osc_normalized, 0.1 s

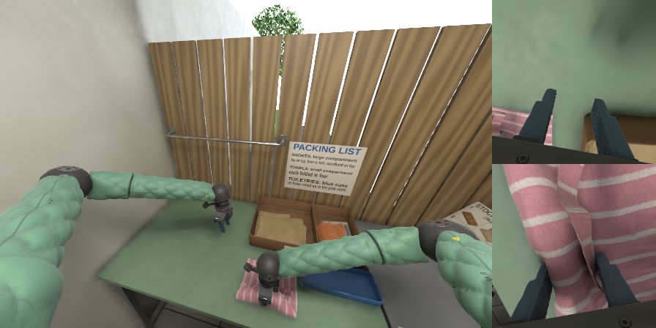R 519 34 26, 3 0 -100, 100 0 3, 47. L 709 276 152, -1 -7 -100, 99 -14 0, 40. Base. Camera 154 26 821, 86 22 -46, 25 -97 0

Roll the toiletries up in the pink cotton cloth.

[-0.007, -0.001, -0.007, 0.000, 0.000, 0.000, 0.17, 0.000, 0.000, 0.000, 0.000, 0.000, 0.000, 0.27, 0.000, 0.000, 0.000]
